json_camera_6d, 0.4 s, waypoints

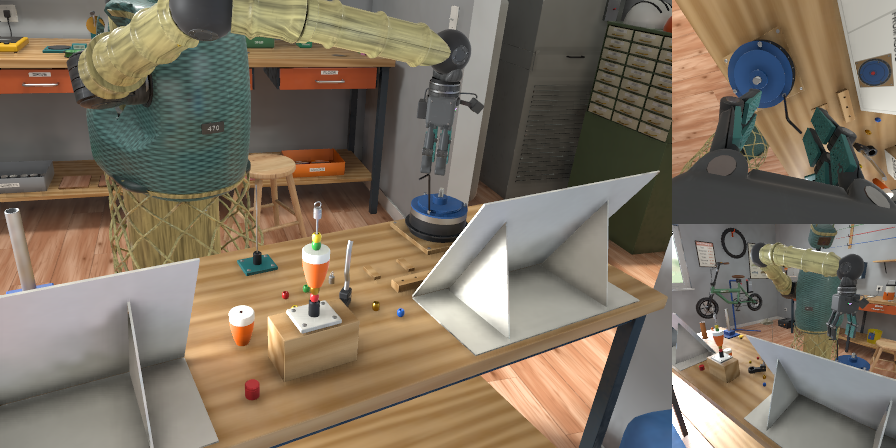R 216 -136 1238, -4 90 44, -25 41 -87, 67. Camera 613, 5 -90 -44
{"arm": {"position": [0.216, -0.136, 1.238], "rotation": [0.966, 0.149, -0.210, -0.254, 0.414, -0.874], "gripper": 0.067}}

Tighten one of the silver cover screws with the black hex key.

{"arm": {"position": [0.216, -0.136, 1.239], "rotation": [0.816, -0.219, 0.536, 0.577, 0.376, -0.725], "gripper": 0.067}}
